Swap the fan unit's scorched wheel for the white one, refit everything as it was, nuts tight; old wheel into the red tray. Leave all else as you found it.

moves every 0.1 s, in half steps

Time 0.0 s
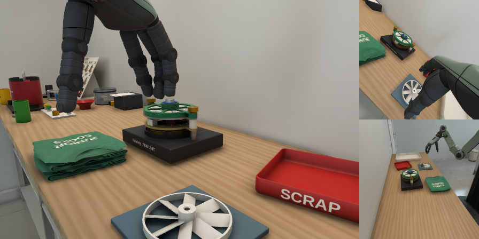C514 R479512338500600500563500577115t519487648i527625649m505626650r484626645e402514322

hold
B504500500
B515500500
B529500500
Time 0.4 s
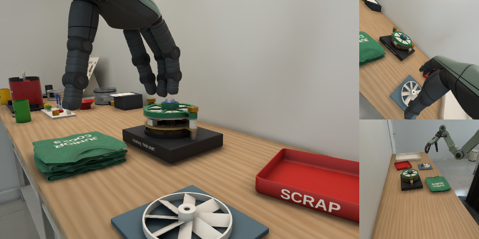C514 R481512340500600501563499577115t519487648i527625649m505626650r484626645e404514324

B540500500
B547500500
B548500500
B544500500
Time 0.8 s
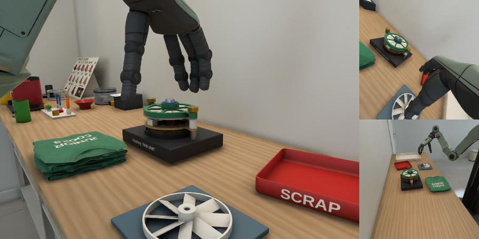C514 R495512358500600500563500577115t519487648i527625649m505626650r484626645e417514339

B535500500
B523500500
B510500500
hold
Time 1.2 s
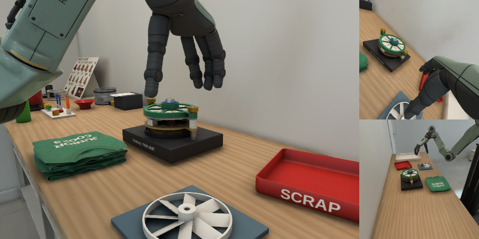C514 R500512364500600500563500577115t519487648i527625649m505626650r484626645e424514348

hold
hold
hold
hold
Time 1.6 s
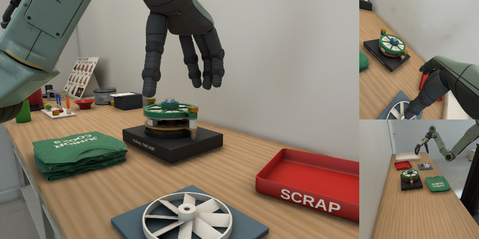C514 R500512364500600500563500577115t519487648i527625649m505626650r484626645e423514348

hold
hold
hold
hold
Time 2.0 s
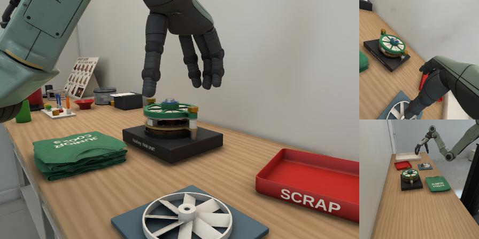C514 R500512364500600500563500577115t519487648i527625649m505626650r484626645e423514348

hold
Ri499500500m500492500r500498500
Ri496500500m500469494r500477500
Ri494500499m501440472r501439484
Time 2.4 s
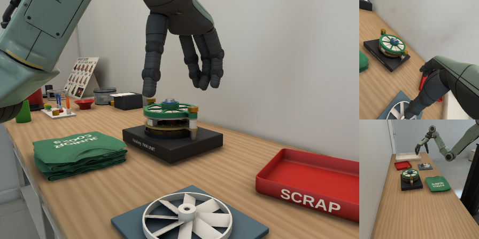C514 R500512364500600500563500577108t519487648i525625649m505603647r484611646e423514348

Ri494500499m502439447r502428449
Rm503463453r502452438
Rr502484454
Rm501497492r501499486
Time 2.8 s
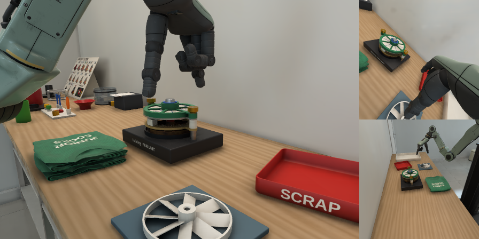C514 R500512364500600500563500577083t519487648i520625648m508553595r486548583e423514348

Rm500499494r501500495
hold
R500500503t500501501i499492502
R504502518500510500500t500505501i500489502
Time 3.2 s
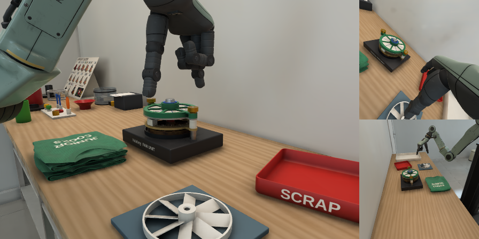C514 R500512364500600500564500577080t519487648i519621649m508552590r487548580e423514348

R507504539500520500500t500508501i500487501
R509504556500526500500t500510501i500489500
R510506564500530500500t500510501i500490500
R512506566500534500500i500490500
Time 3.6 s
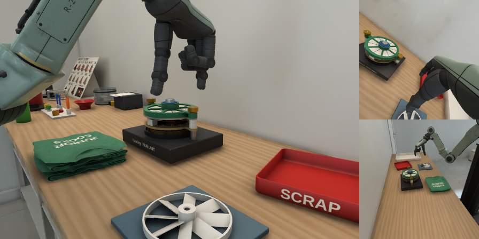C514 R502514377499600500579501561060t520500651i520605650m508552590r487548580e421516355

R512506566498534499500t500505499i500489500
R512506566500532497500t500503498i500489500
R512506566501532498500t500506499i500489500
R512506566500532500500t500508500i500490500
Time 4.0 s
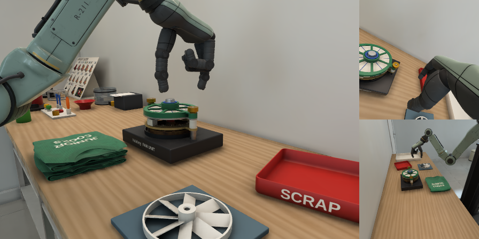C514 R504515392499600500592500539047t520506649i520591650m508552590r487548580e418517364

R512506566500532500500t500510500i500495500
R512506566500532497500t500511500i500496500
R512506566498532499500t500511500
R512506566500532500500t500511500
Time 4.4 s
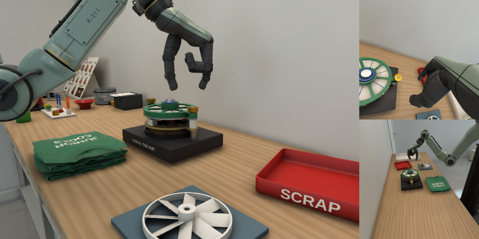C514 R507516404499600500598501517033t520517649i520587650m508552590r487548580e418516374

R512506566501532498500t500503499i500495499m500500499r500500499
R512512563500532500500t501519496i502478495m500500497r500500497
R511518557500532500500t500501500i499500500m500501500r499500500
R507524539498526499500t500501501i500503501m500500501r500500501
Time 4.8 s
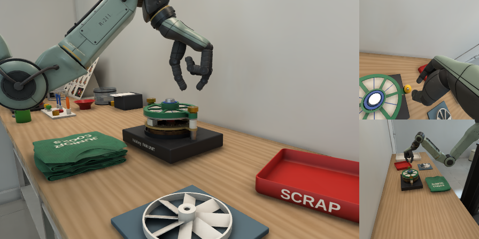C514 R509520420499600500599501489017t520529648i521578649m508553589r486548579e419513384

R502530520498518499500i498512502
R501520506501510498500
hold
hold
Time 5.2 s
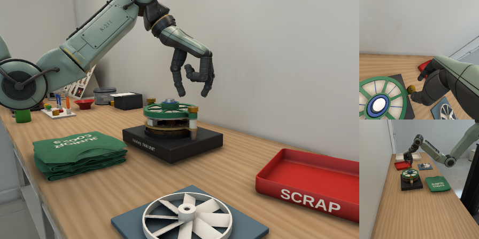C514 R509523421500600500599500483024t520526649i520585650m508552590r487548580e417513385

hold
R500518500
R500534497
R500538497
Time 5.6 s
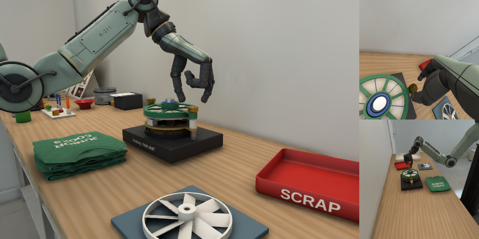C514 R509528421500600500599500483024t520526649i520586650m508552590r487548580e416514384

R500534500
R500528500
R500520500
R500510500
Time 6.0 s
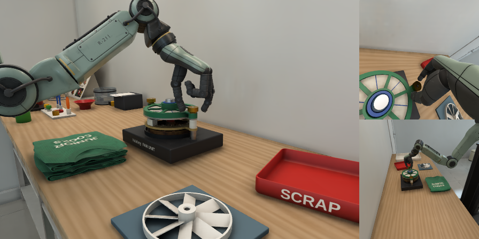C514 R509533421500600500599500483024t520526649i520586650m508552590r487548580e414516383

hold
hold
Rt500505500i500497500
Rt500506500i501496500
Rt500506500
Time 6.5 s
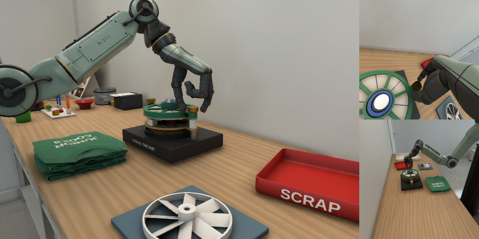C514 R509533421500600500599500483018t520530649i520583650m508552589r487548580e413516383

R500500500t500505500i501496500
Rt500505500i500496500
Rt500505500i500496500
Rt500500499i500496500
Ri500496500
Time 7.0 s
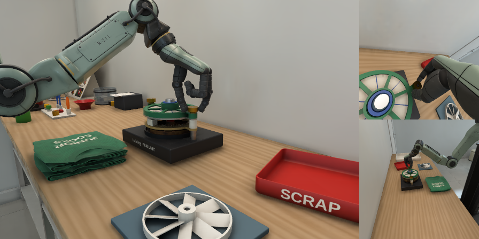C514 R509533421500600500599500483013t520533649i521579650m508552589r487548580e413516383

Rt500508498i500495499m500500499r500500499
Rt501516497i501490497m500500496r500500496
Rt502522495i503485495
Rt502520495m500500496r500500496
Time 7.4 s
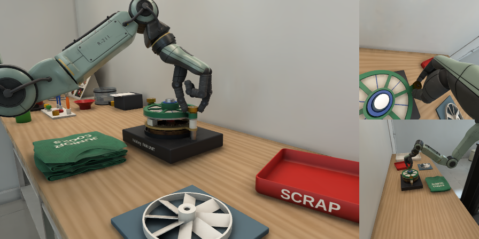C514 R509533421500600500599500483011t520535649i521577650m508552586r487548577e413516383

R501500498500496500500i503484495m500500496r500500497
R503500500500486500500i502484495m500500496r500500497
R502500501500478500500m500500496r500500497
R500500500500474500500m500500496r500501497
